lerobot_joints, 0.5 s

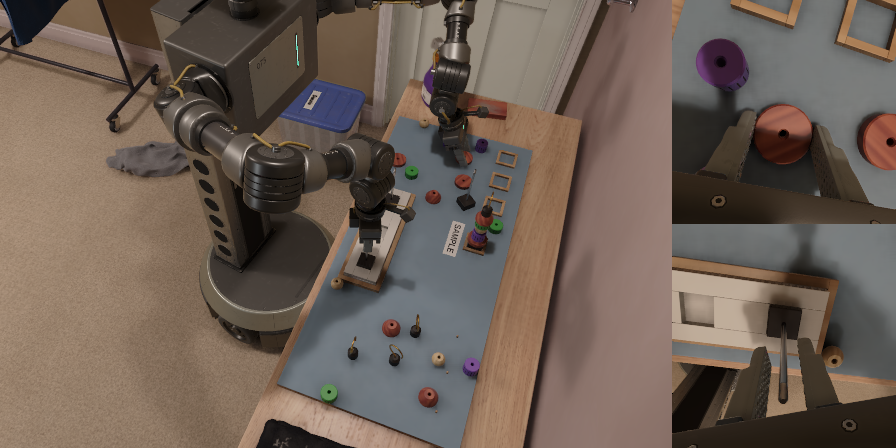R joints 111 25 -119 110 -65 11 -38, 496 -191 131, 0 0 -100, 52 -86 0, 24. L joints 97 33 -124 110 -59 -29 -1, 559 278 34, 41 11 -91, 26 -97 0, 47. Torso joints 749. Camera 825 -878 1236, -31 51 -81, 86 52 0
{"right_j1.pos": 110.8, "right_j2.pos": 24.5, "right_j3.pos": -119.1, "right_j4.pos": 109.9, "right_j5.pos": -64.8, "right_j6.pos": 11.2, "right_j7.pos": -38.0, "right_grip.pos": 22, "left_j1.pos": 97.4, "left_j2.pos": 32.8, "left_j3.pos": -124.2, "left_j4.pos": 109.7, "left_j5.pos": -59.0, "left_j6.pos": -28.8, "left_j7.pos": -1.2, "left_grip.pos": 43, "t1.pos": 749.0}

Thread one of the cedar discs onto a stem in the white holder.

{"right_j1.pos": 112.9, "right_j2.pos": 27.1, "right_j3.pos": -118.5, "right_j4.pos": 114.7, "right_j5.pos": -65.3, "right_j6.pos": 11.1, "right_j7.pos": -37.6, "right_grip.pos": 22, "left_j1.pos": 101.6, "left_j2.pos": 27.5, "left_j3.pos": -123.0, "left_j4.pos": 115.7, "left_j5.pos": -65.4, "left_j6.pos": -26.7, "left_j7.pos": 10.8, "left_grip.pos": 34, "t1.pos": 748.5}
